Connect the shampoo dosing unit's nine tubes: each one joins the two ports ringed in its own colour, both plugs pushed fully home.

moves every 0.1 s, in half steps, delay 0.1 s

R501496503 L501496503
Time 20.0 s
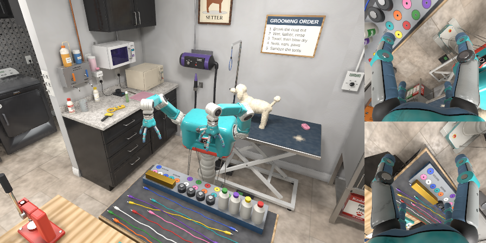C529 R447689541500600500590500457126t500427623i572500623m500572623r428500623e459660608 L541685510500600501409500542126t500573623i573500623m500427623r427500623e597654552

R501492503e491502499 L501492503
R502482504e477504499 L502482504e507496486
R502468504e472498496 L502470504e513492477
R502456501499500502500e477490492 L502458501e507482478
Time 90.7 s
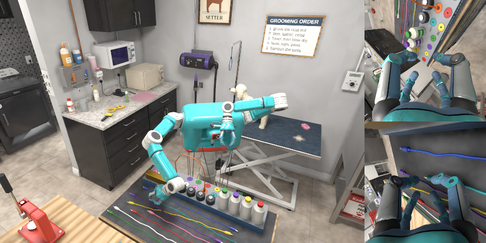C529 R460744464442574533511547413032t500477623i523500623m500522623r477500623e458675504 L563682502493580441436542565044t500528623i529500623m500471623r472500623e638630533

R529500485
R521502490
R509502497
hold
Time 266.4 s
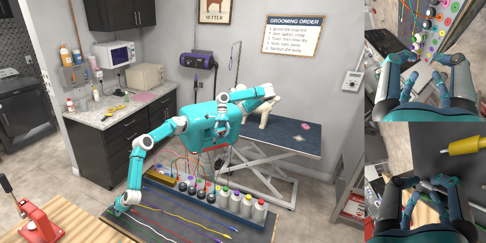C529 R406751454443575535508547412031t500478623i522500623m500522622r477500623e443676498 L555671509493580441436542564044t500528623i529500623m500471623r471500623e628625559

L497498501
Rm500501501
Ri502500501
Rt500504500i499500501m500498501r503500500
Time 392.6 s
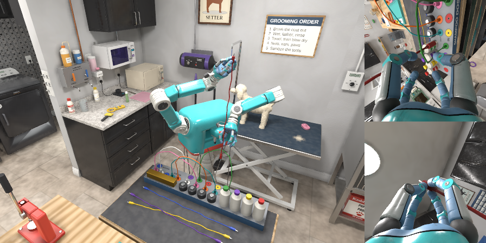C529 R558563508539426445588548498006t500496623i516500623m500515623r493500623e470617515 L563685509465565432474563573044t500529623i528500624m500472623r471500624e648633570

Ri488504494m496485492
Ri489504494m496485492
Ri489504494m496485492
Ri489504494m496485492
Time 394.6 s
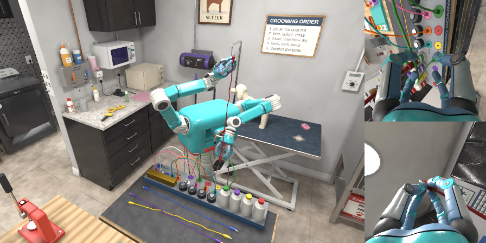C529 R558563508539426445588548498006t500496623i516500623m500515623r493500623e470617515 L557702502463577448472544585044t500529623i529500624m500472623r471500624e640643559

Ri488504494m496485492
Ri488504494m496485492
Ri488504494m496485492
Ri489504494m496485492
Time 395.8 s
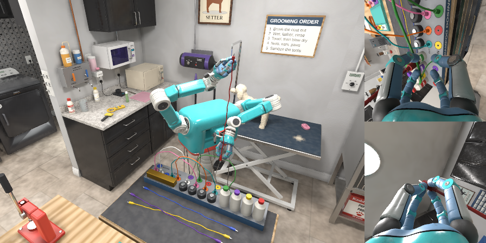C529 R558563508539426445588548498006t500496623i516500623m500515623r493500623e470617515 L557702502463577448472544585031t500522623i522500623m500478623r479500623e640643559

Ri488504494m496485492 Lt500495500i495500500m500505500r504500500
Ri488504494m496485492 Lt500495500i495500500m500505500r504500500
Ri489504494m496485492 Lt500495500i495500500m500506500r505500500
Ri489504494m496485492 Lt500495500i494500500m500506500r505500500
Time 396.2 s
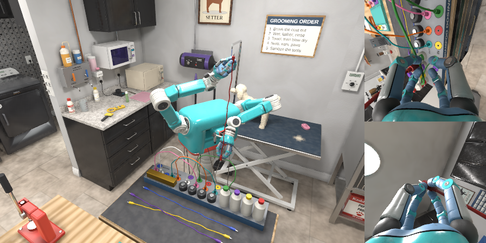C529 R558563508539426445588548498006t500496623i515500623m500515623r493500623e470617515 L557702502463577448472544585019t500516623i516500623m500484623r484500623e640643559

Ri489504494m496485492 Lt500495500i494500500m500506500r505500500
Ri489504495m496485492 Lt500495500i494500500m500506500r505500500
Ri489504495m496485492 Lt500495500i494500499m500506499r505500500
Ri489504495m496485492 Lt500495500i494500499m500507499r505500500
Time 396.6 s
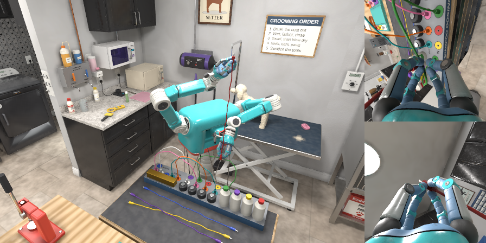C529 R558563508539426445588548498006t500496623i516500623m500515623r493500623e470617515 L557702502463577448472544585007t500510623i511500624m500489624r489500623e640643559

Ri488504495m496485492 Lt500495500i494500499m500506499r505500500
Ri488504495m496485492 Lt500495500i494500500m500506501r506500500
Ri488504494m496485492 Lt500494499i493500501m500508501r507500500
Ri488504494m496485492 Lt500493499i491500501m500509500r509500501
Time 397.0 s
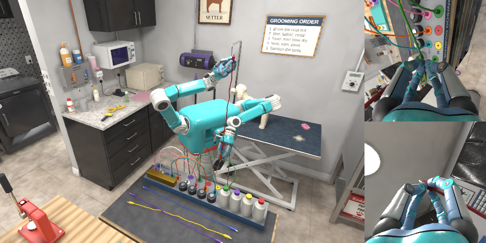C529 R558563508539426445588548498006t500496623i516500623m500515623r493500623e470617515 L557702502463577448472544585001t500507625i508500625m500493626r492500625e640643559

Ri488504494m496485492 Lt500493498i490500499m500509498r510500499
Ri489504494m496485492 Lt500488493i481500491m500519491r518500490
Ri489504494m496485492 Lt500478486i465500479m500534479r534500478
Ri489504494m496485492 Lt500470477i454500463m500546463r545500463
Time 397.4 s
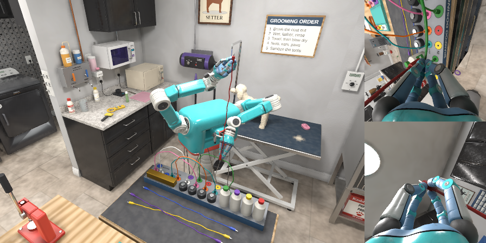C529 R558563508539426445588548498006t500496623i516500623m500515623r493500623e470617515 L557702502463577448472544585000t500506625i506500628m500494628r494500628e640643559

Ri489504495m496485492 Lt500470476i453500460m500547460r545500461
Ri489504495m496485492 Lm500546460r545500460
Ri489504495m496485492 Li454500460
Ri488504495m496485492
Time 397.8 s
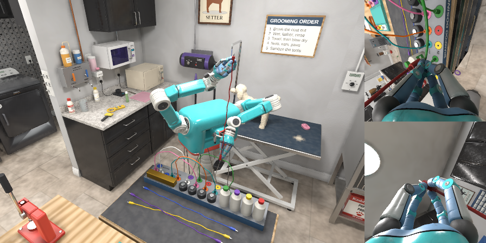C529 R558563508539426445588548498006t500496623i516500623m500515623r493500623e470617515 L557702502463577448472544585000t500504624i505500627m500495627r494500628e640643559

Ri488504495m496485492
Ri488504494m496485492
Ri488504494m496485492
Ri488504494m496485492
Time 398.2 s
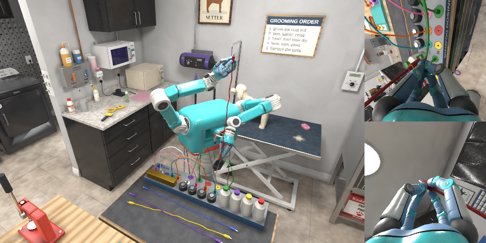C529 R558563508539426445588548498006t500496623i516500623m500515623r493500623e470617515 L557702502463577448472544585000t500504624i505500627m500495627r494500628e640643559

Ri489504494m496485492
Ri489504494m496485492
Ri489504494m496485492
Ri489504495m496485492
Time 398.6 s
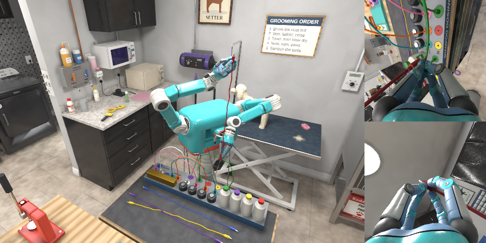C529 R558563508539426445588548498006t500496623i516500623m500515623r493500623e470617515 L557702502463577448472544585000t500504624i505500627m500495627r494500628e640643559

Ri489504495m496485492
Ri489504495m496485492
Ri488504495m496485492
Ri488504495m496485492
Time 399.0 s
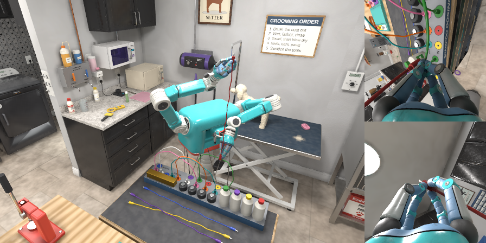C529 R558563508539426445588548498006t500496623i516500623m500515623r493500623e470617515 L557702502463577448472544585000t500504624i505500627m500495627r494500628e640643559

Ri488504494m496485492
Ri488504494m496485492
Ri488504494m496485492
Ri489504494m496485492
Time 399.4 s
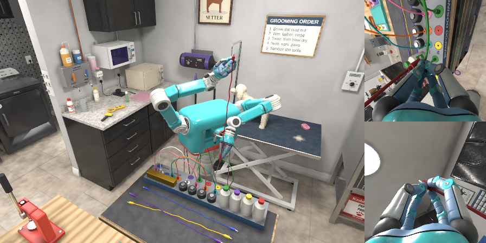C529 R558563508539426445588548498006t500496623i515500623m500515623r493500623e470617515 L557702502463577448472544585000t500504624i505500627m500495627r494500628e640643559

Ri489504494m496485492
Ri489504494m496485492
Ri489504495m496485492
Ri489504495m496485492
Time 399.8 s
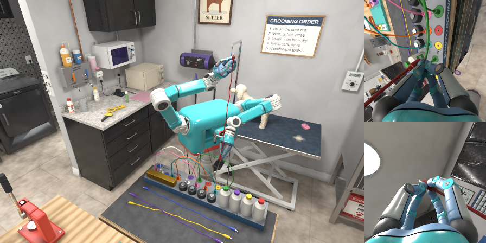C529 R558563508539426445588548498006t500496623i516500623m500515623r493500623e470617515 L557702502463577448472544585000t500504624i505500627m500495627r494500628e640643559

Ri489504495m496485492
Ri488504495m496485492 Lt500473478i455500462m500545462r544500462
Ri488504495m496485492 Lt500485487i469500477m500530477r530500477
Ri488504494m496485492 Lt500508497i493500491m500507491r505500491
Ri488504494m496485492 Lt500523499i519500496m500481496r479500496
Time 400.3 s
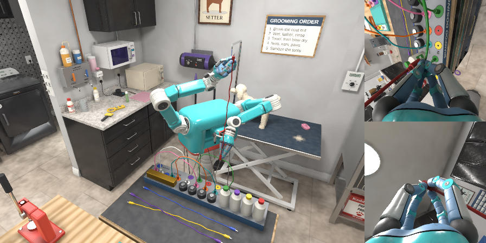C529 R558563508539426445588548498006t500496623i516500623m500515623r493500623e470617515 L557702502463577448472544585000t500505624i506500628m500495627r494500627e640643559

Ri488504494m496485492 Lt500520500i526500498m500474498r477500497
Ri489504494m496485492 Lt500518501i521500498m500479498r479500499
Ri489504494m496485492 Li513500499
Ri489504494m496485492 Lm500495499
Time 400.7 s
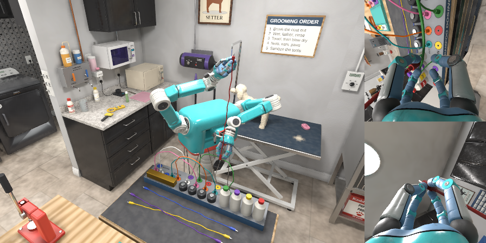C529 R558563508539426445588548498006t500496623i516500623m500515623r493500623e470617515 L557702502463577448472544585038t500526623i526500624m500475624r474500623e640643559

Ri489504495m496485492 Lt500501500
Ri489504495m496485492
Ri489504495m496485492
Ri488504495m496485492
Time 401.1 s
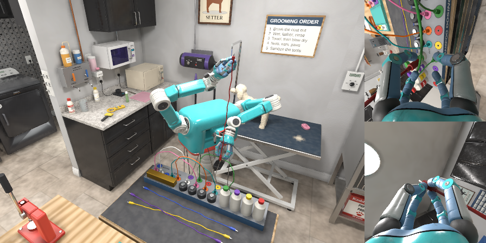C529 R558563508539426445588548498006t500496623i516500623m500515623r493500623e470617515 L557702502463577448472544585044t500529623i528500623m500472623r471500623e640643559

Ri488504495m496485492
Ri488504494m496485492
Ri488504494m496485492 L502496504
Ri488504494m496485492 L507492514
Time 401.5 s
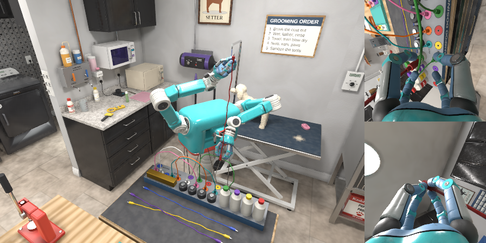C529 R558563508539426445588548498006t500496623i516500623m500515623r493500623e470617515 L557702502463577448472544585044t500529623i528500623m500472623r471500623e641643559

Ri489504494m496485492 L515484524
Ri489504494m496485492 L517474528
Ri489504494m496485492 L515464524
Ri489504495m496485492 L510460518
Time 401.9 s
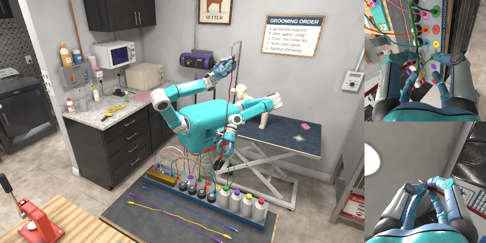C529 R558563508539426445588548498006t500496623i516500623m500515623r493500623e470617515 L560698507463577448472544585044t500529623i528500623m500472623r471500623e645639563

Ri489504495m496485492 L508458517503500499500
Ri489504495m496485492 L507454514
Ri488504495m496485492 L505456511500500500500
Ri488504495m496485492 L503464507
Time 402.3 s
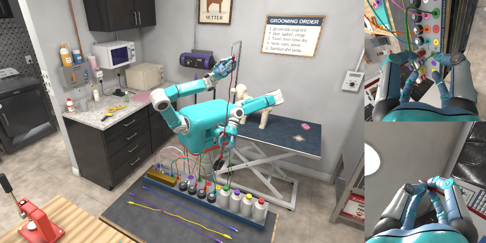C529 R558563508539426445588548498006t500496623i516500623m500515623r493500623e470617515 L562689510464578448472543585044t500529623i528500623m500472623r471500623e647636567

Ri488504494m496485492 L501474506
Ri488504494m496485492 L501484503
Ri488504494m496485492
Ri489504494m496485492
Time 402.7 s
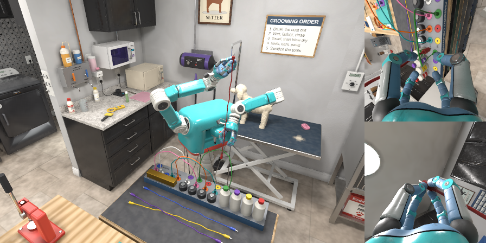C529 R558563508539426445588548498006t500496623i515500623m500515623r493500623e470617515 L563684510464577448472544585044t500529623i528500623m500472623r471500623e647635568

Ri489504494m496485492
Ri489504494m496485492
Ri489504495m496485492
Ri489504495m496485492
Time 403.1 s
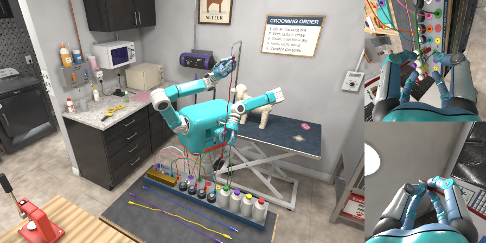C529 R558563508539426445588548498006t500496623i516500623m500515623r493500623e470617515 L563684510464577448472544585044t500529623i528500623m500472623r471500623e647635568

Ri489504495m496485492
Ri488504495m496485492
Ri488504495m496485492
Ri488504494m496485492
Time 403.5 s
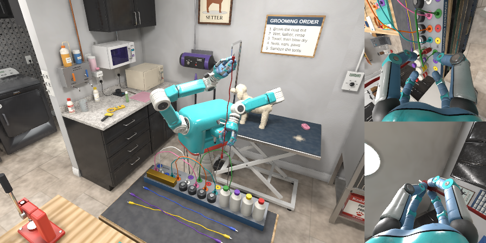C529 R558563508539426445588548498006t500496623i516500623m500515623r493500623e470617515 L563684510464577448472544585044t500529623i528500623m500472623r471500623e647635568

Ri488504494m496485492
Ri488504494m496485492 L500500500
Ri489504494m496485492 L498510496
Ri489504494m496485492 L496524492
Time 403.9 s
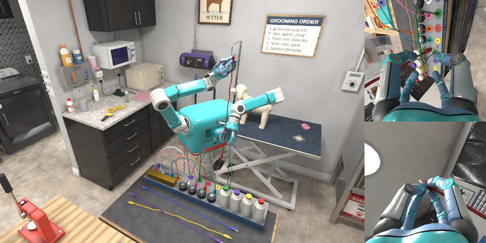C529 R558563508539426445588548498006t500496623i515500623m500515623r493500623e470617515 L563685510464577448472544585044t500529623i528500623m500472623r471500623e647635568

Ri489504494m496485492 L492538487
Ri489504495m496485492 L491546485e486514481
Ri489504495m496485492 L490544482497500501500
Ri489504495m496485492 L489540481
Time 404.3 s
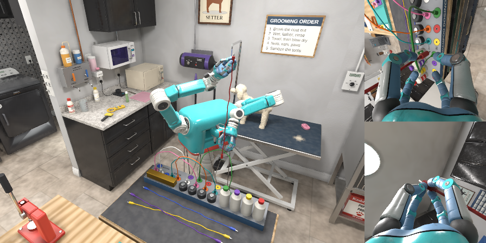C529 R558563508539426445588548498006t500496623i516500623m500515623r493500623e470617515 L561694507464577448472544585044t500529623i528500623m500472623r471500623e645639564

Ri488504495m496485492 L489534481
Ri488504495m496485492 L488524482
Ri488504494m496485492 L488514485
Ri488504494m496485492 L492508490
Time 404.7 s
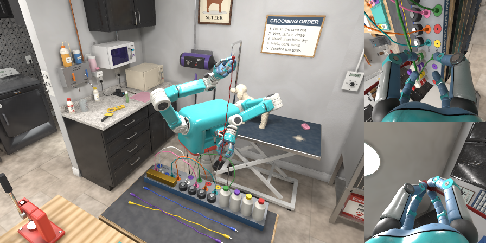C529 R558563508539426445588548498006t500496623i516500623m500515623r493500623e470617515 L558701503463577448472544585044t500529623i529500623m500472623r471500623e642642560

Ri488504494m496485492
Ri489504494m496485492
Ri489504494m496485492
Ri489504494m496485492
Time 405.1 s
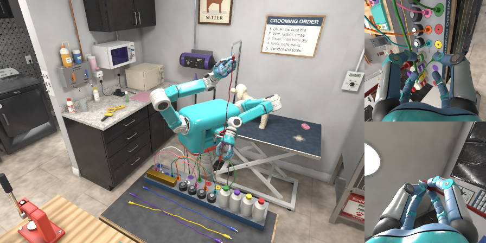C529 R558563508539426445588548498006t500496623i516500623m500515623r493500623e470617515 L558702501463577448472544585044t500529623i529500623m500472623r471500623e641643559

Ri489504495m496485492
Ri489504495m496485492
Ri489504495m496485492
Ri488504495m496485492
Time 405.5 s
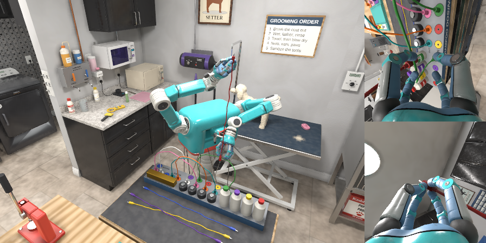C529 R558563508539426445588548498006t500496623i516500623m500515623r493500623e470617515 L558702502463577448472544585044t500529623i529500623m500472623r471500623e641643559

Ri488504495m496485492
Ri488504494m496485492 Lt500495500i495500500m500505500r505500500
Ri488504494m496485492
Ri488504494m496485492 Lt500495500m500505500r505500500
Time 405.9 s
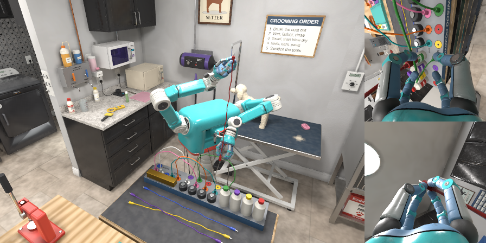C529 R558563508539426445588548498006t500496623i516500623m500515623r493500623e470617515 L558702502463577448472544585040t500526623i527500623m500473623r473500623e641643559

Ri489504494m496485492 Lt500495500i495500500m500505500r506500500
Ri489504494m496485492 Lt500495500i495500500m500505500r506500500
Ri489504494m496485492 Lt500495500i495500500m500505500r506500500
Ri489504495m496485492 Lt500495500i495500500m500506500r506500500
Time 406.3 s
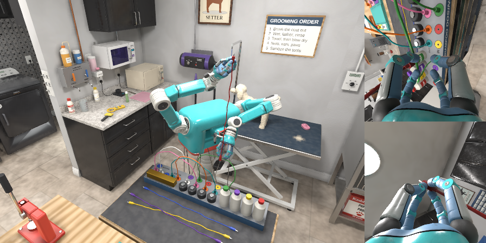C529 R558563508539426445588548498006t500496623i516500623m500515623r493500623e470617515 L558702502463577448472544585029t500520623i522500623m500478623r479500623e641643559

Ri489504495m496485492 Lt500495500i495500500m500506500r506500500
Ri489504495m496485492 Lt500495500i495500500m500506500r506500500
Ri488504495m496485492 Lt500495500i494500500m500506500r506500500
Ri488504495m496485492 Lt500495500i494500500m500506500r506500500
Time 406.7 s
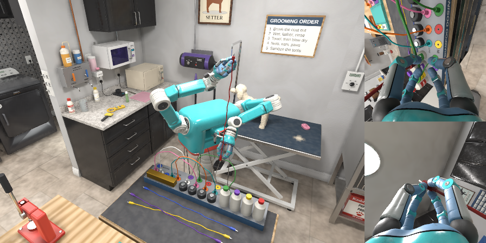C529 R558563508539426445588548498006t500496623i516500623m500515623r493500623e470617515 L558702502463577448472544585017t500514623i517500623m500484624r485500624e641643559

Ri488504494m496485492 Lt500495500i494500499m500507499r506500499
Ri488504494m496485492 Lt500495500i494500499m500507499r507500499
Ri488504494m496485492 Lt500495500i494500500m500507500r506500500
Ri489504494m496485492 Lt500495500m500506500r505500500
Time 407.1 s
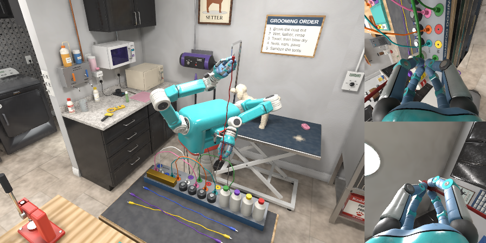C529 R558563508539426445588548498006t500496623i515500623m500515623r493500623e470617515 L558702502463577448472544585004t500509623i510500623m500491623r492500623e641643559

Ri489504494m496485492 Lt500494499i495500500m500507500r507500501
Ri489504494m496485492 Lt500493499i493500500m500509500r509500500
Ri489504495m496485492 Lt500493499i492500501m500510499r510500499
Ri489504495m496485492 Lt500492498i490500500
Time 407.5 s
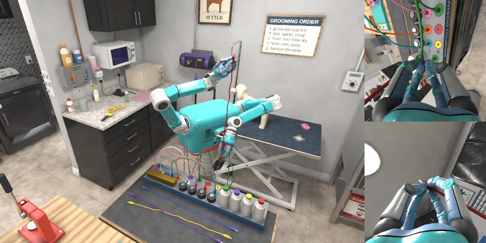C529 R558563508539426445588548498006t500496623i516500623m500515623r493500623e470617515 L558702502463577448472544585001t500507625i508500626m500493627r493500628e641643559

Ri489504495m496485492 Lt500492496i487500495m500513495r513500495
Ri488504495m496485492 Lt500482489i474500485m500527485r528500485
Ri488504495m496485492 Lt500473481i462500471m500541471r541500471
Ri488504494m496485492 Lt500469475i456500461m500547460r547500460
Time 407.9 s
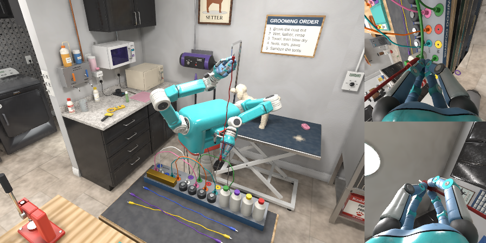C529 R558563508539426445588548498006t500496623i516500623m500515623r493500623e470617515 L558702502463577448472544585000t500506625i506500627m500494628r494500628e641643559

Ri488504494m496485492 Li456500461m500547460r546500460
Ri488504494m496485492 Lm500546460r546500460
Ri489504494m496485492 Li457500461
Ri489504494m496485492
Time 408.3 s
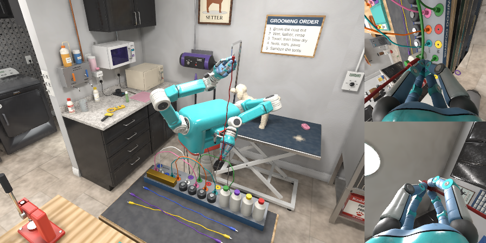C529 R558563508539426445588548498006t500496623i516500623m500515623r493500623e470617515 L558702502463577448472544585000t500504625i505500627m500495627r495500627e641643559

Ri489504494m496485492
Ri489504495m496485492
Ri489504495m496485492
Ri489504495m496485492
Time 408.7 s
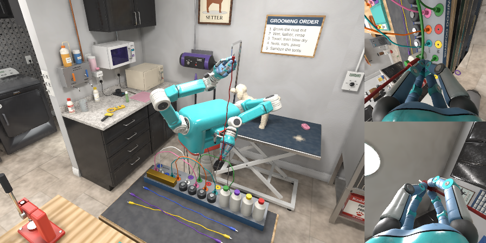C529 R558563508539426445588548498006t500496623i516500623m500515623r493500623e470617515 L558702502463577448472544585000t500504625i505500627m500495627r495500627e641643559

Ri488504495m496485492
Ri488504495m496485492
Ri488504494m496485492
Ri488504494m496485492
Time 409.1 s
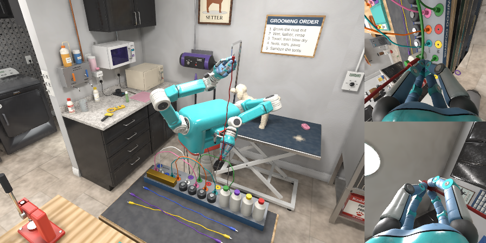C529 R558563508539426445588548498006t500496623i516500623m500515623r493500623e470617515 L558702502463577448472544585000t500504625i505500627m500495627r495500627e641643559

Ri488504494m496485492
Ri488504494m496485492
Ri488504494m496485492
Ri488504494m496485492
Ri488504494m496485492
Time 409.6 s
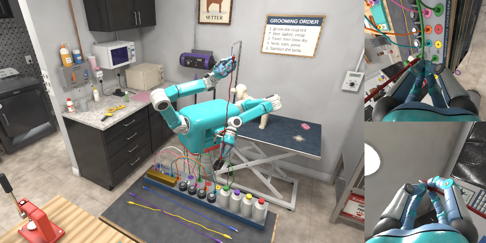C529 R558563508539426445588548498006t500496623i515500623m500515623r493500623e470617515 L558702502463577448472544585000t500504625i505500627m500495627r495500627e641643559

Ri488504494m496485492
Ri488504494m496485492
Ri488504494m496485492
Ri488504494m496485492
Ri488504494m496485492
Ri488504494m496485492
Ri488504494m496485492
Ri488504494m496485492
Ri488504494m496485492 Lt500477482i464500470m500539470r539500470
Ri488504494m496485492 Lt500498494i487500488m500517487r517500487
Ri488504494m496485492 Lt500521500i515500496m500492495r491500495
Ri488504494m496485492 Lt500521499i526500498m500475497r475500497
Ri488504494m496485492 Lt500520500i522500498m500477497r476500497
